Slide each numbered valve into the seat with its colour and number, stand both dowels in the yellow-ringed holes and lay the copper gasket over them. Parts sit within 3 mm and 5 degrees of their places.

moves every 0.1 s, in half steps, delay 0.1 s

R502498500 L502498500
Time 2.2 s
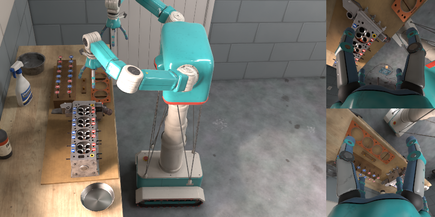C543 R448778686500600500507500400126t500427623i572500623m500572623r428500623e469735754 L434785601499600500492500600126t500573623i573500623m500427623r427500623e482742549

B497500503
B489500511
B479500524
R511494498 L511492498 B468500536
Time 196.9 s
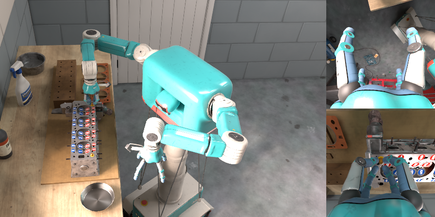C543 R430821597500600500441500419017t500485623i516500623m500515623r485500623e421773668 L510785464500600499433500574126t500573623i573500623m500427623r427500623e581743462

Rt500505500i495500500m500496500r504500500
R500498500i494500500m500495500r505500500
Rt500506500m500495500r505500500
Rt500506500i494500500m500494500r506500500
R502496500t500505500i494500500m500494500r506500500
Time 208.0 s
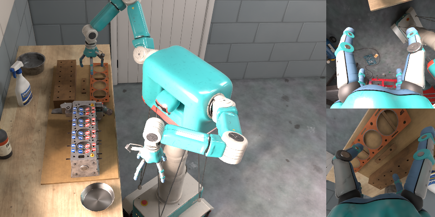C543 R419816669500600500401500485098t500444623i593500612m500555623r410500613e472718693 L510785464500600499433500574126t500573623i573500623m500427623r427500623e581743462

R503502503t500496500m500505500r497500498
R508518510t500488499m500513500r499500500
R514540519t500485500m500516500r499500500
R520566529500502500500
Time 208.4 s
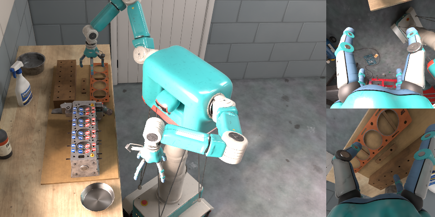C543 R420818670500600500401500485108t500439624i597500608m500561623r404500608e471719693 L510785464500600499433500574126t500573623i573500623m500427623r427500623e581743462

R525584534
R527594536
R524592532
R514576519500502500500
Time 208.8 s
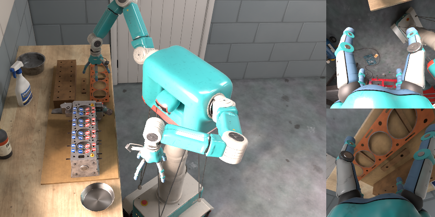C543 R425835677500600500401500485126t500428624i597500608m500573623r404500609e464723694 L510785464499600499433500574126t500573623i573500623m500427623r427500623e581743462

R507556508
R503532503
R502512502
hold
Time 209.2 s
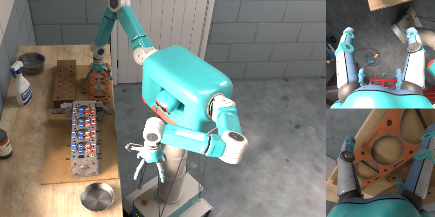C543 R427849680500600500401500486126t500428624i597500608m500573623r404500609e456730694 L510785464500600499433500574126t500573623i573500623m500427623r427500623e581743462

hold
R499512504t500501499m500498500
R499524506t500510499m500489500
R501528504t500512500m500488500
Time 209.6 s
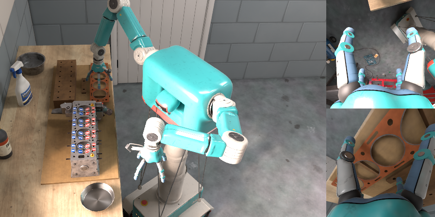C543 R427850680500600500401500486126t500428623i597500608m500573623r404500609e455731694 L510785464499600499433500574126t500573623i573500623m500427623r427500623e581743462

R502524500t500511500m500489500
R500516500t500503501m500499501
Rt500503501i498500501m500492502r501500501
Rt500508502i496500504m500484502r503500503
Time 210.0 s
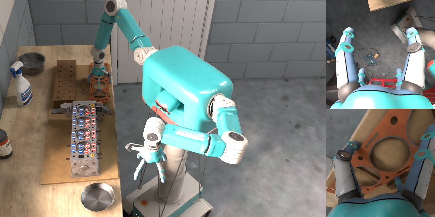C543 R427856681500600500401500486109t500439623i597500608m500562623r404500609e451736695 L510785464500600499433500574126t500573623i573500623m500427623r427500623e581743462

R500498500t500512501i495500504m500480501r506500505
Ri495500504r507500505
R502498500t500515500i495500504m500480500r506500505
Ri495500504r505500504
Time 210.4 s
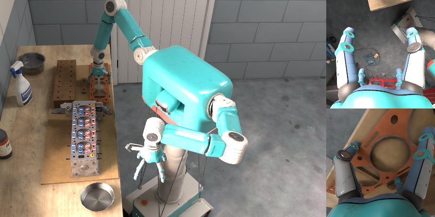C543 R427856681500600500401500486105t500440624i592500612m500558624r409500613e451736695 L510785464500600499433500574126t500573623i573500623m500427623r427500623e581743462

Ri494500504r506500504
Rt500513501i494500504r505500503
Ri494500504r503500502
Ri494500503r504500502
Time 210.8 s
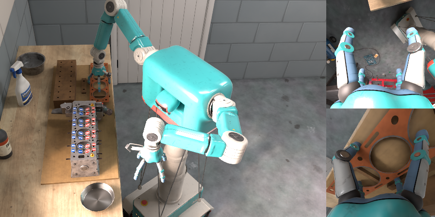C543 R427856681500600500401500486105t500441623i586500617m500559624r415500617e451736695 L510785464500600499433500574126t500573623i573500623m500427623r427500623e581743462

Ri495500503r505500503
hold
Ri496500502r504500502
Ri497500501
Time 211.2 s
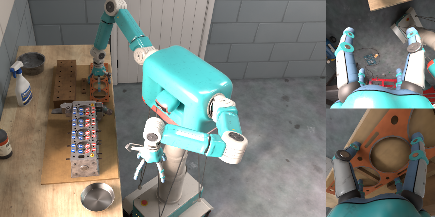C543 R427856681500600500401500486105t500441624i581500620m500559624r419500620e451736695 L510785464500600499433500574126t500573623i573500623m500427623r427500623e581743462

hold
Ri497500501r502500501
R500494500i495500502
R500490500
R500484502
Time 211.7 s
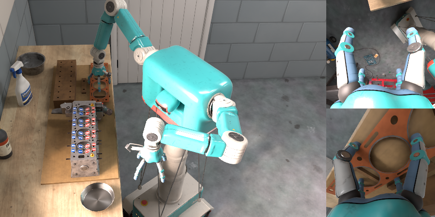C543 R427856681500600500401500486104t500441624i579500620m500558624r423500621e451736695 L510785465500600499433500574126t500573623i573500623m500427623r427500623e581743462

R502480500
R502482500
R500484500
R502488500
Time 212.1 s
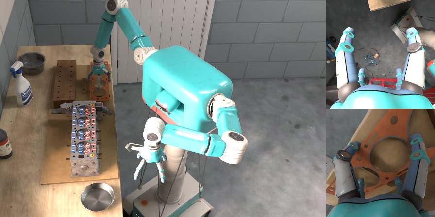C543 R427853681500600500401500486104t500441624i579500620m500558624r423500622e453734695 L510785465500600499433500574126t500573623i573500623m500427623r427500623e581743462

R502492500
hold
hold
R500488502
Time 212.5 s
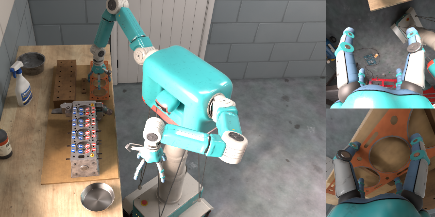C543 R427852681500600500401500486104t500441624i579500620m500558624r423500622e454733694 L510785465500600499433500574126t500573623i573500623m500427623r427500623e581743462

R500478500
R502462500
R500448500
R493428496
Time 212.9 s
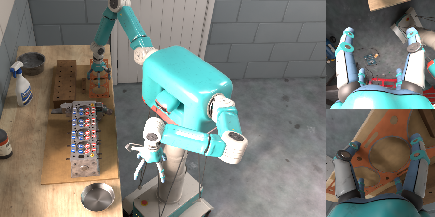C543 R427847681500600500401500486104t500441624i579500620m500558624r423500622e456730694 L510785465500600499433500574126t500573623i573500623m500427623r427500623e581743462

R482408490
R473388482500498500500
R469382471
R466406438
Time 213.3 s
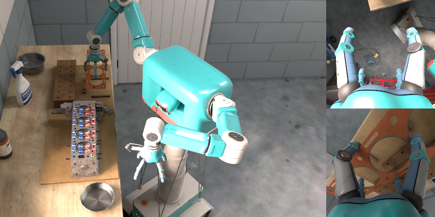C543 R422826678500600500401500486104t500441624i579500620m500558624r423500622e467721693 L510785465500600499433500574126t500573623i573500623m500427623r427500623e581743462

R466440403
R468470381
R476490372
R487496368498500500500
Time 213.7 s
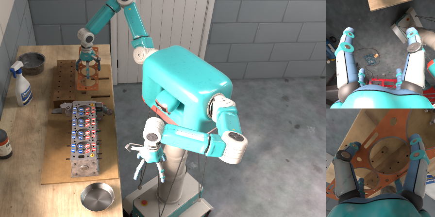C543 R415816656500600501401500486102t500441624i578500620m500556624r423500622e465721692 L510785464500600499433500574126t500573623i573500623m500427623r427500623e581743462

R493496370
R500494377
R504494388
R507494391e401660466
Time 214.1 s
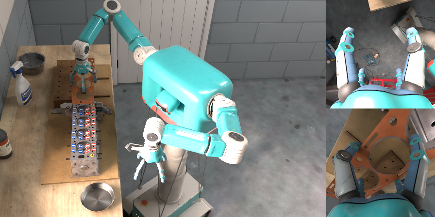C543 R414816628501600500401501485102t500441624i578500620m500556624r423500622e445739692 L510785464499600499433500574126t500573623i573500623m500427623r427500623e581743462

R511494382e404642424
R518492371500498500500
R524494370
R528496369498498500500
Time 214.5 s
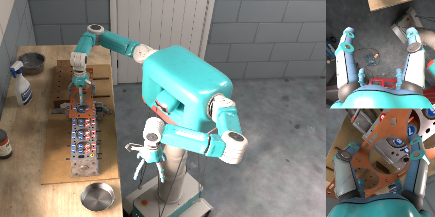C543 R416816602500600500401500485102t500441624i578500620m500556624r423500622e425770677 L510785464499600499433500574126t500573623i573500623m500427623r427500623e581743462

R528496369e461522367
R528494369e473494369
R526494369e485488372
R525498374e498500377
